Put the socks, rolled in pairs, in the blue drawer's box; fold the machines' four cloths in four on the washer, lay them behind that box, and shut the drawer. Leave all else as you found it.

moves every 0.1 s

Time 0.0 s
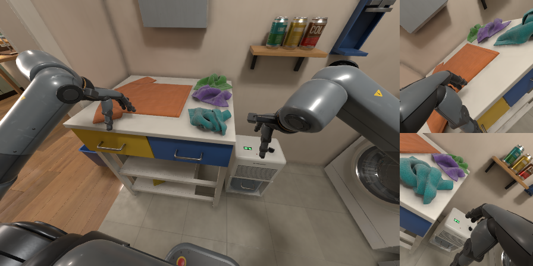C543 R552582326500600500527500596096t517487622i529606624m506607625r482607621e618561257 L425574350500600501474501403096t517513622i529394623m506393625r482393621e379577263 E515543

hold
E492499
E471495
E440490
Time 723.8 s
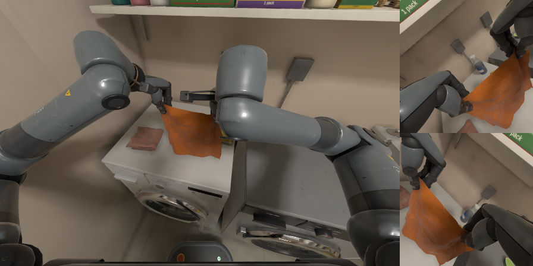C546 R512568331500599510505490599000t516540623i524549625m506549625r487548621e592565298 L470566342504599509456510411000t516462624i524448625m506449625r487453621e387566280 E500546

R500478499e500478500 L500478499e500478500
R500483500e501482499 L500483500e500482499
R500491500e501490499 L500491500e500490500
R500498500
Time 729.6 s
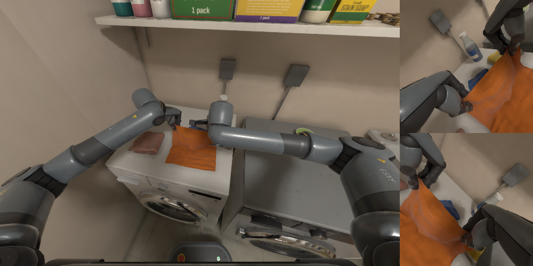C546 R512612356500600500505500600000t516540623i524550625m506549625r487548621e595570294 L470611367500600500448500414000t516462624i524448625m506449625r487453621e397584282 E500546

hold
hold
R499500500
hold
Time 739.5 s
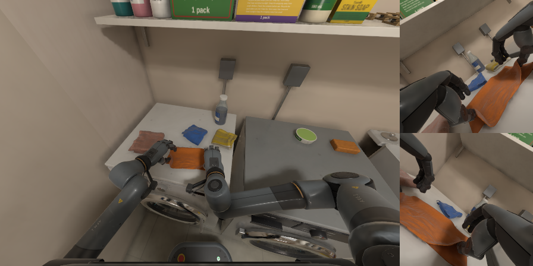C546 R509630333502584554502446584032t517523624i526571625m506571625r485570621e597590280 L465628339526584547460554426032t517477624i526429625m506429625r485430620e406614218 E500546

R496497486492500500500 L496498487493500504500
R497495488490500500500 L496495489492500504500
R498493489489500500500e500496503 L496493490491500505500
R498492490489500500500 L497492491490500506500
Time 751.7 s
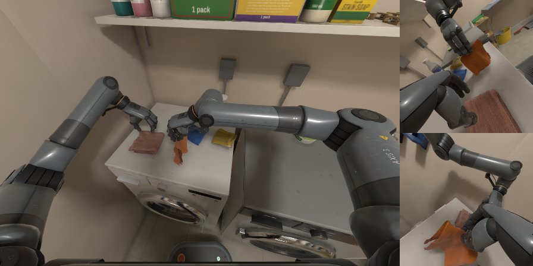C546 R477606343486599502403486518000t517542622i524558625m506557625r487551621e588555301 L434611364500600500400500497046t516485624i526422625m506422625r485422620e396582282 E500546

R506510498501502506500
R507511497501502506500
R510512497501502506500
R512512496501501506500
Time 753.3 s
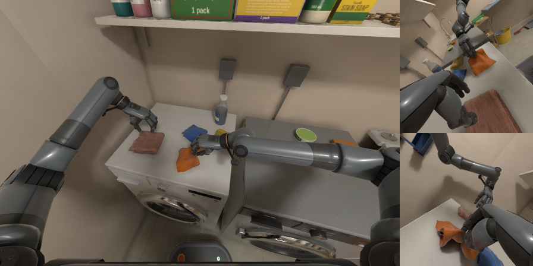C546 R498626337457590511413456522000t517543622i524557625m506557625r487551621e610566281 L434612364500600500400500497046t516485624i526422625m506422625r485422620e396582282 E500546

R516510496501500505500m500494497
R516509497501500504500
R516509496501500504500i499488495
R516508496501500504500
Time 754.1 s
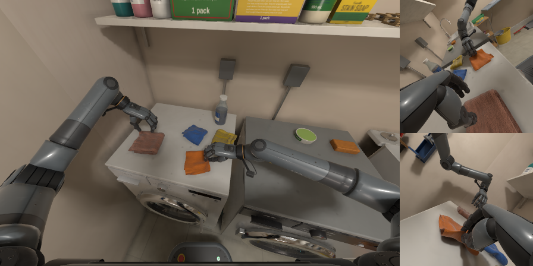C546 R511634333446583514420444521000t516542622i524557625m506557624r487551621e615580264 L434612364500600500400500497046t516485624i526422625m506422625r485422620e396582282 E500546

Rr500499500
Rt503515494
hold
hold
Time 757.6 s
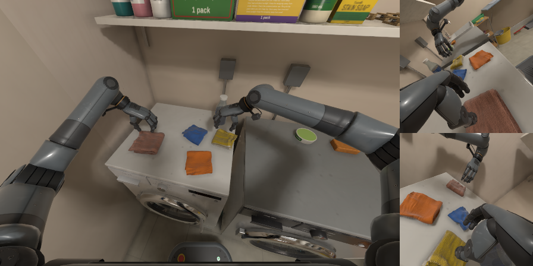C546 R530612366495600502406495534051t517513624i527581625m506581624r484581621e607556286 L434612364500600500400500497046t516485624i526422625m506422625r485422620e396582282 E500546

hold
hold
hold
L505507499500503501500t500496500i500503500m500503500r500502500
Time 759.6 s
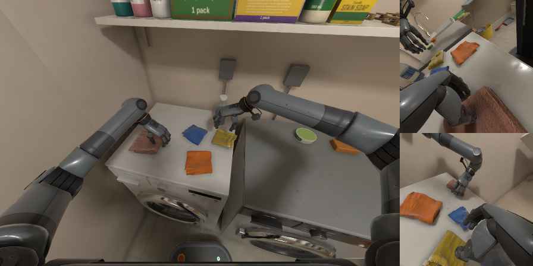C546 R530612366495600502406495534051t517513624i527581625m506581624r484581621e607556287 L445635362488599502402488515038t517480624i526426625m506426624r485426621e403589284 E500546

hold
hold
L500502500500500500500
L500502500500500501500t500498500i500502500m500502501r500502500
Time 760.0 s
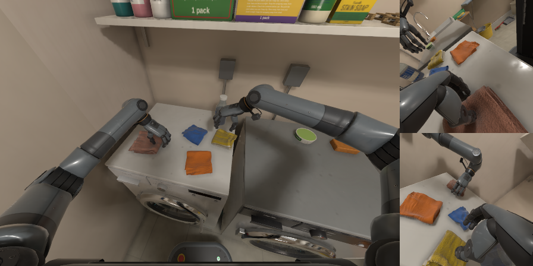C546 R530612366495600502406495534051t517513624i527581625m506581624r484581621e607556287 L445635362487599502402487515038t517481624i526426625m506426624r485426621e403590284 E500546

L499502500500500502500t500496499i500503499m500501500r501506500
L497502500500500502500t500491499i500506499m500502500
L497502500500500502500t500496500i500503500m500504500r500503500
L497501500500500502500t500495500i500503500m500502500r500503500
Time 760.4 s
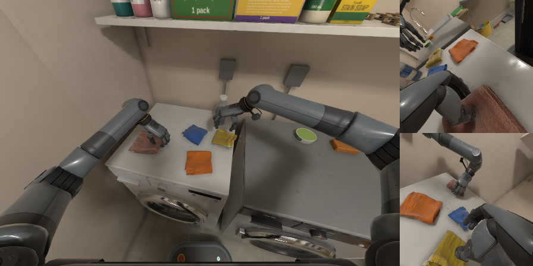C546 R530612366495600502406495534051t517513624i527581625m506581624r484581621e607556287 L444636362484599502403484515030t517476623i526430625m506429625r485431621e403589284 E500546

L498501500500500502500t500500501i500501500r500501500
L498502500500500502500t500497500i500505500m500505500r500504500
L497502500500500502500t500497500
L496501500500500502500t500496500i500504500m500505500r500504500
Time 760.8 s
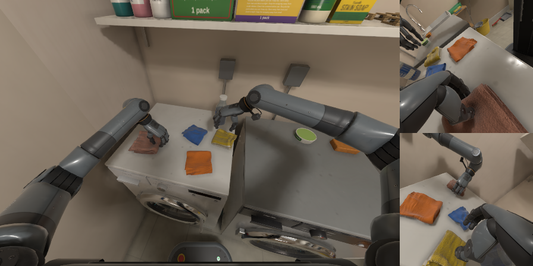C546 R530612366495600502406495534051t517513624i527581625m506581624r484581621e607556287 L443636362481598503403481515023t517473623i525434625m506433625r486434621e403589284 E500546

R499500500 L497501501500500502500t500497500i500504500m500505500r500503500
L497502501500500502500t500497500i500505500m500505500r500504500
L497502500501500503500t500497500m500505500r500504500
L497501500501500503500t500496500i499506500m500506500r500504500
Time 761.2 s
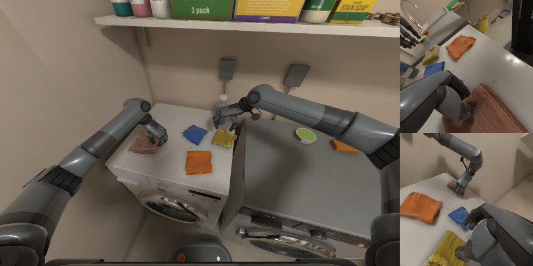C546 R530612365495600502406495534051t517513624i527581625m506581624r484581621e607556287 L442636362477597504404476515016t517470623i525438625m506438625r486439621e402588285 E500546

L497501500500500502500t500496500r500504500
L496501500500500502500t500495500i499507499m500507499r500504500
L496501500500500502500t500499500i499508499m500507499r500504500
L497501500500500502500i499508499m500507499r500505500
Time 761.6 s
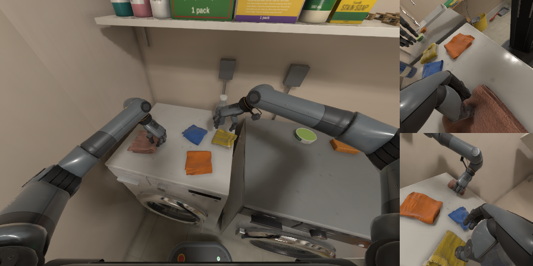C546 R530612365495600502406495534051t517513624i527581625m506581624r484581621e607556287 L441636362474596504405473515013t516472624i524442626m506442626r487443621e402588285 E500546

L498500500500500502500i499508499m500507499r500505500
Li499509499m500508499r500505500
Li499508498m500508499r500505500
Lt502490498i500506498m500504498r500506500
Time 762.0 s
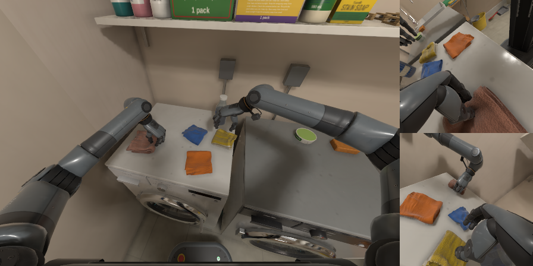C546 R530612365495600502406495534051t517513624i527581625m506581624r484581621e607556287 L441635362472596504405472515012t515476625i524447626m506447627r487449621e402588285 E500546

Lt503479495i499510496m500506496
Lt504470491i499514494m500508495
Lt504468490i499516494m500509495
hold
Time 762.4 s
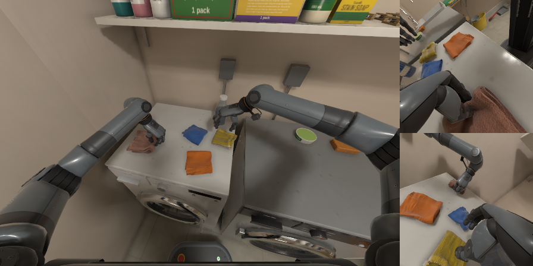C546 R530612365495600502406495534051t517513624i527581625m506581624r484581621e607556287 L440635362472596504405472515007t514471624i524448625m506447626r487452621e402588285 E500546

hold
Lt506471490i499516493m500511495
hold
L499495501500500499500t506470490i499516493
L498489501
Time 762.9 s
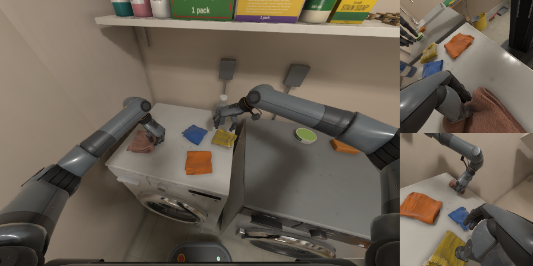C546 R530612365495600502406495534051t517513624i527581625m506581624r484581621e607556287 L440634363473596504405473515006t513471624i524449625m506447626r487452621e402587285 E500546

L498487500500500499500
L499486500500500498500
L498485501499500498500i499517493
L497484501499499498500
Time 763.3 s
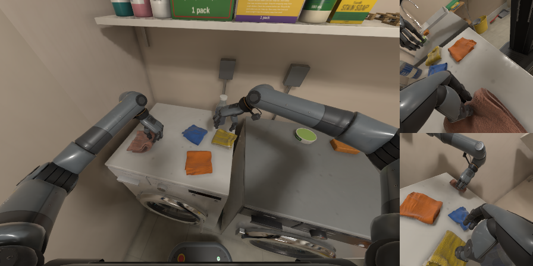C546 R530612365495600502406495534051t517513624i527581625m506581624r484581621e607556287 L439628363475597503404475515006t513470624i524449625m506447626r487452621e401585285 E500546

L495482501500499497500
L494480501500499496500m500512495
L493478501499498495500t506470489m500512494
L492477502499497494500
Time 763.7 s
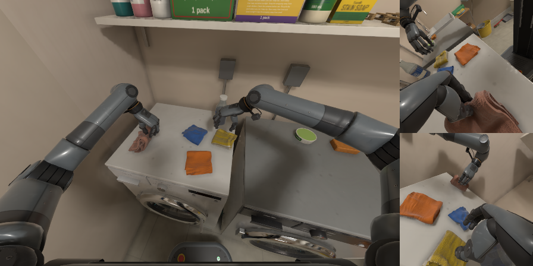C546 R530612365495600502406495534051t517513624i527581625m506581624r484581621e607556287 L437619363482598502402482512006t513470624i524449625m506447627r487452621e399583285 E500546

L492477502499497494500t506469489m500512494
L493478501499496495500
L494478500499495496500
L495478498500494496500
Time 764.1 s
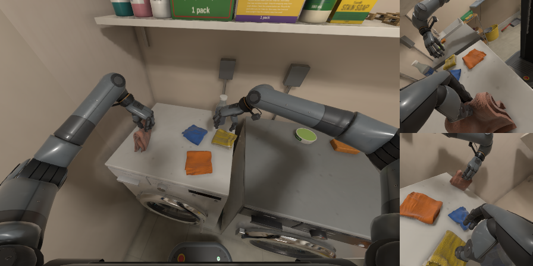C546 R530612365495600502406495534051t517513624i527581625m506581624r484581621e607556287 L434609363489599500401489506005t513470624i524449625m506446627r487452621e397580285 E500546

L495478497500494496500
L496479496500493496500
L496479497500493496500
L496479497500493496500
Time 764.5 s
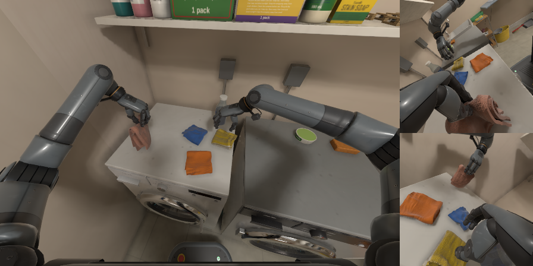C546 R530612365495600502406495534051t517513624i527581625m506581624r484581621e607556287 L433600362495600500400495496005t512470624i524449625m506446627r487452621e394579283 E500546

L496478497500493496500
L497480497500493496500i499517493
L498488498500496497500e494495496
Le497497498
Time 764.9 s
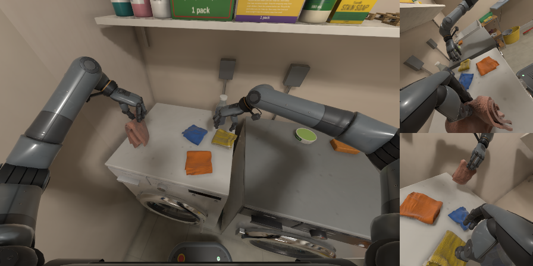C546 R530612365495600502406495534051t517513624i527581625m506581624r484581621e607556287 L432593361500600500401500488005t512470624i524450625m506446627r487452622e392577281 E500546

hold
hold
hold
hold
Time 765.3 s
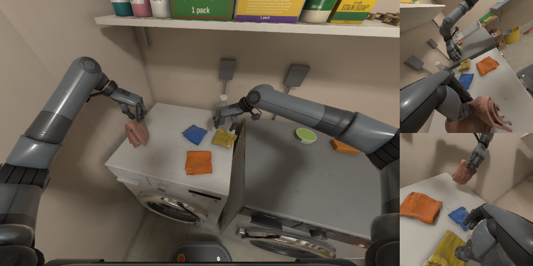C546 R530612365495600502406495534051t517513624i527581625m506581624r484581621e607556287 L431593361500600500401500488005t512470624i524450625m506446627r487452622e392577281 E500546

hold
hold
hold
hold
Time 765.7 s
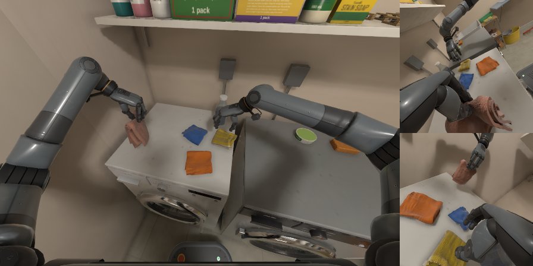C546 R530612365495600502406495534051t517513624i527581625m506581624r484581621e607556287 L432593361500600500401500488005t512470624i524450625m506446627r487452622e392577281 E500546

hold
hold
hold
hold
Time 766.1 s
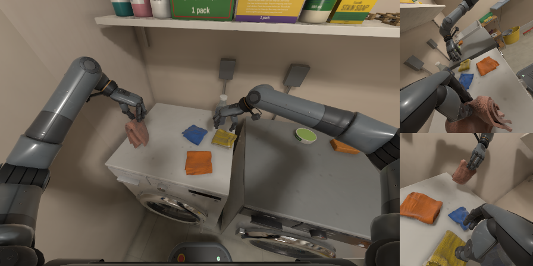C546 R530612365495600502406495534051t517513624i527581625m506581624r484581621e607556287 L432593361500600500401500488005t512470624i524450625m506446627r487452622e392577281 E500546

hold
hold
hold
hold
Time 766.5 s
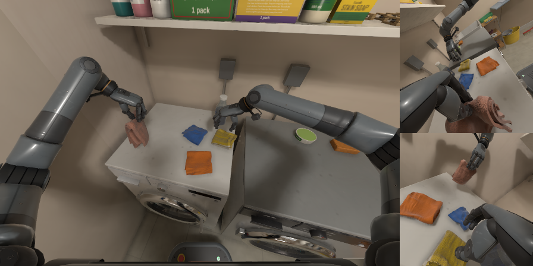C546 R530612365495600502406495534051t517513624i527581625m506581624r484581621e607556287 L432593361500600500401500488005t512470624i524450625m506446627r487452622e392577281 E500546

hold
hold
hold
hold
R506506501501500504500t500498500i500502500m500502500r500502500
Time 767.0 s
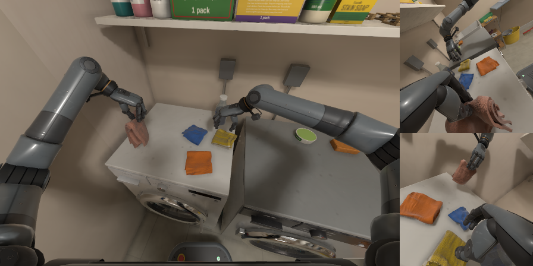C546 R530612365495600502406495534051t517513624i527581625m506581624r484581621e607556287 L432593361500600500401500488005t512470624i524450625m506446627r487452622e392577281 E500546

R511511501503500508500
R513513501504500510500
R513513501504500510500
R513513501504500510500e508511487
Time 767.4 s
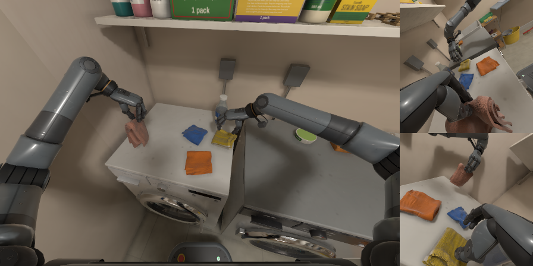C546 R534617366482598507408481533055t517511624i527582625m506583624r484583621e610561282 L431593361500600500401500488005t512470624i524450625m506446627r487452622e392577281 E500546

R512513502504500510500e506512489
R512513502503500510500e504515490
R513514501503500510500
R513513501504500510500
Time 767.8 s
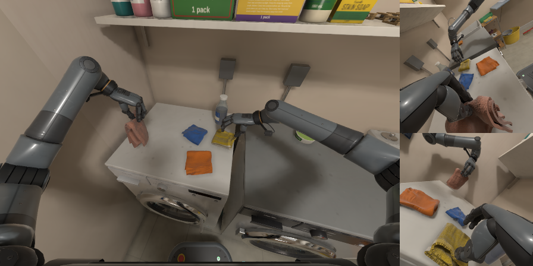C546 R539623367467594512412465532055t517511624i527582625m506583624r484583621e613567277 L432593361500600500401500488005t512470624i524450625m506446627r487452622e392577281 E500546

R512514501503500509500
R509516500502500506500
R505518499
R504518499
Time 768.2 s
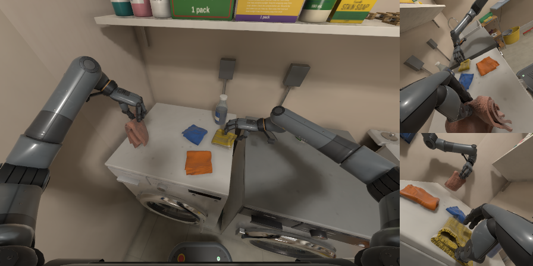C546 R543629367459590515416456531055t517511624i527582625m506583624r484583621e612575274 L432593361500600500401500488005t512470624i524450625m506446627r487452622e392577281 E500546

R503518499
R502517500
R501516500
R500509500e498501502
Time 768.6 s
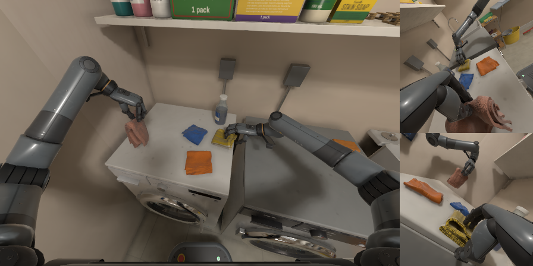C546 R544637367459590515416456531055t517511624i527582625m506583624r484583621e610579274 L432593361500600500401500488005t512470624i524450625m506446627r487452622e392577281 E500546

hold
R500499500
R500500499
hold
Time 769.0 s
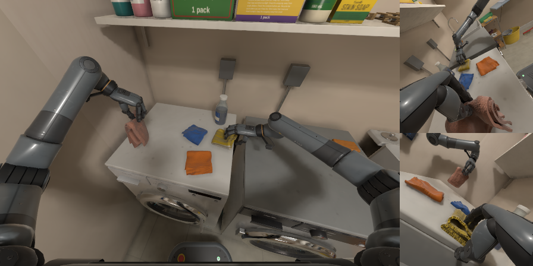C546 R544638367459590515416456531055t517511624i527582625m506583624r484583621e610578275 L432593361500600500401500488005t512470624i524450625m506446627r487452622e392577281 E500546

hold
hold
hold
hold
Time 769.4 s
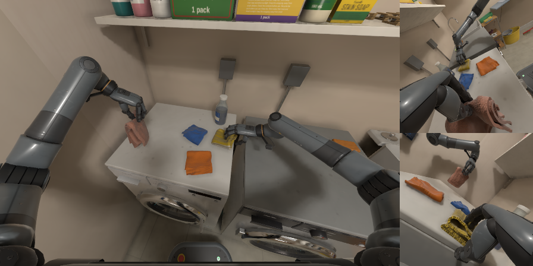C546 R544638367459590515416456531055t517511624i527582625m506583624r484583621e610578275 L432593361500600500401500488005t512470624i524450625m506446627r487452622e392577281 E500546

hold
hold
hold
hold
